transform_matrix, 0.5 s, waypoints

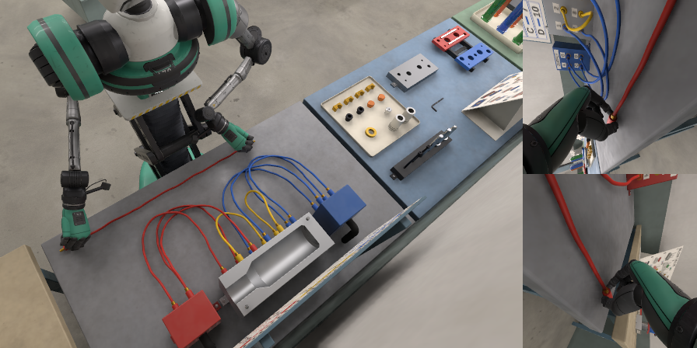R 245 -473 13, 0 -67 -74, 100 0 0, 4, tips 15 33 124, 15 60 126, 6 44 73, -10 40 64, -21 39 58. L 251 210 13, 1 66 -75, -100 1 0, 4, tips 15 -34 124, 15 -62 126, 6 -44 73, -10 -40 65, -21 -39 59. Base. Camera 752 -238 1068, -31 35 -89, 60 79 10
right matrix: -0.001 1.000 -0.001 0.245 0.744 0.000 -0.668 -0.473 -0.668 -0.001 -0.744 0.013; gripper: 0.004; thumb: 0.015 0.033 0.124; index: 0.015 0.060 0.126; middle: 0.006 0.044 0.073; ring: -0.010 0.040 0.064; little: -0.021 0.039 0.058
left matrix: -0.008 -1.000 0.012 0.251 -0.749 0.014 0.662 0.210 -0.662 -0.003 -0.749 0.013; gripper: 0.004; thumb: 0.015 -0.034 0.124; index: 0.015 -0.062 0.126; middle: 0.006 -0.044 0.073; ring: -0.010 -0.040 0.065; little: -0.021 -0.039 0.059
base: 0.000 0.000 0.000

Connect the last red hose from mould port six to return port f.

right matrix: -0.001 1.000 -0.009 0.245 0.749 -0.006 -0.663 -0.473 -0.663 -0.007 -0.749 0.038; gripper: 0.000; thumb: 0.017 0.043 0.121; index: 0.017 0.049 0.122; middle: 0.006 0.044 0.067; ring: -0.010 0.040 0.059; little: -0.021 0.040 0.054
left matrix: -0.011 -1.000 0.008 0.251 -0.749 0.014 0.662 0.210 -0.662 0.002 -0.749 0.043; gripper: 0.000; thumb: 0.016 -0.042 0.122; index: 0.017 -0.052 0.124; middle: 0.006 -0.044 0.068; ring: -0.010 -0.040 0.059; little: -0.021 -0.039 0.054
